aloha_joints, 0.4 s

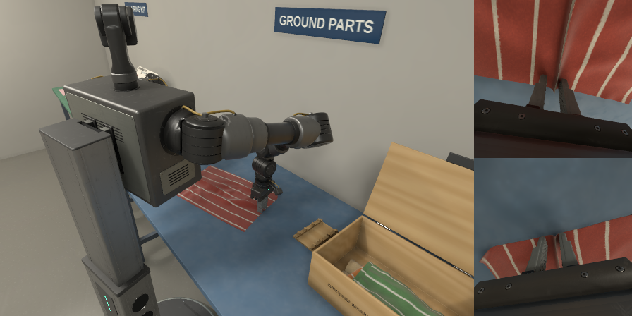R joints 81 24 -122 102 -56 -15 76, 442 -195 14, 0 0 -100, -100 0 0, 22. L joints 82 26 -124 104 -55 -16 -105, 439 213 14, 1 0 -100, -100 0 -1, 22. Torso joints 865. Base. Camera -370 -711 803, 68 54 -49, 62 -79 -1
[1.431, 0.454, -2.165, 1.810, -0.953, -0.273, -1.829, 0.20, 1.418, 0.414, -2.135, 1.783, -0.979, -0.256, 1.329, 0.20, 0.865, 0.000, 0.000, 0.000]

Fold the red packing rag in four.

[1.426, 0.454, -2.167, 1.802, -0.948, -0.273, -1.837, 0.15, 1.412, 0.415, -2.137, 1.781, -0.975, -0.263, 1.325, 0.15, 0.864, 0.000, 0.000, 0.000]
